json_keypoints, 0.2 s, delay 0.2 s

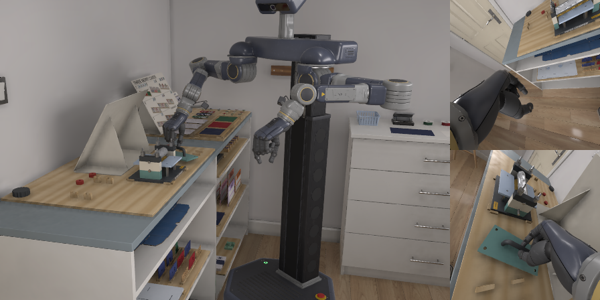R 392 -248 63, 0 0 -100, 97 25 0, 1, tips 15 34 124, 17 57 125, 7 43 71, -10 40 63, -21 39 57. L 387 299 143, 0 0 -100, -94 34 0, 12, tips 15 -28 124, 15 -66 125, 6 -44 74, -10 -40 66, -22 -39 59. Base. Camera 1334 1346 569, -58 -77 -27, -80 60 1
{"right": {"points": [391.3, -248.0, 183.3, 381.5, -250.4, 63.3, 401.7, -245.3, 63.3], "thumb": [15.0, 34.4, 124.1], "index": [16.6, 57.0, 125.1], "middle": [6.7, 43.4, 71.3], "ring": [-10.2, 40.4, 62.9], "little": [-21.3, 39.4, 56.6]}, "left": {"points": [386.9, 298.3, 263.1, 371.4, 304.3, 143.2, 401.7, 293.4, 143.0], "thumb": [15.2, -27.7, 124.4], "index": [15.2, -66.1, 125.5], "middle": [6.3, -43.7, 73.9], "ring": [-10.1, -40.0, 65.8], "little": [-21.7, -38.7, 59.4]}, "base": [0.0, 0.0, 0.000]}

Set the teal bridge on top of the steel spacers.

{"right": {"points": [407.2, -235.2, 273.2, 397.3, -234.9, 153.2, 417.7, -235.3, 153.3], "thumb": [15.9, 43.1, 121.3], "index": [17.7, 49.2, 122.4], "middle": [6.7, 43.5, 66.4], "ring": [-10.0, 40.4, 59.5], "little": [-20.5, 40.4, 53.5]}, "left": {"points": [386.8, 298.6, 263.0, 371.2, 304.7, 143.1, 401.6, 293.7, 143.0], "thumb": [15.3, -27.6, 124.4], "index": [15.1, -65.7, 125.4], "middle": [6.2, -43.9, 73.9], "ring": [-10.2, -40.7, 64.9], "little": [-21.4, -38.6, 59.4]}, "base": [0.1, 0.0, 0.000]}
